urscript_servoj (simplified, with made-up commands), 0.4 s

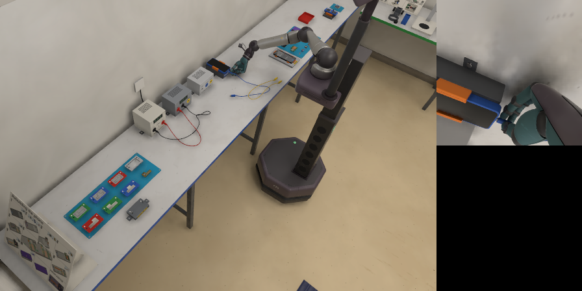R joints 47 103 68 69 139 -48 -80, 628 78 47, 24 97 -9, -11 -7 -99, 0, tips 13 39 123, 23 53 126, 6 55 125, -10 43 56, -22 41 51. Torso joints 836. Base. Camera -261 1720 1612, 30 -53 -79, -82 -57 8
servoj([0.8208, 1.8045, 1.1858, 1.2087, 2.4302, -0.8317, -1.3919])
rq_move(255)
set_thumb([0.013, 0.039, 0.123])
set_index([0.023, 0.053, 0.126])
set_middle([0.006, 0.055, 0.125])
set_ring([-0.010, 0.043, 0.056])
set_little([-0.022, 0.041, 0.051])
set_torso([0.836])
set_base([0.000, 0.000, 0.0000])

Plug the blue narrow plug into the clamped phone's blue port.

servoj([0.8068, 1.8063, 1.1937, 1.1849, 2.4341, -0.8391, -1.3937])
set_thumb([0.024, 0.087, 0.088])
set_index([0.016, 0.024, 0.108])
set_middle([0.004, 0.030, 0.109])
set_ring([-0.011, 0.043, 0.056])
set_little([-0.021, 0.041, 0.051])
set_base([0.000, 0.000, -0.0001])
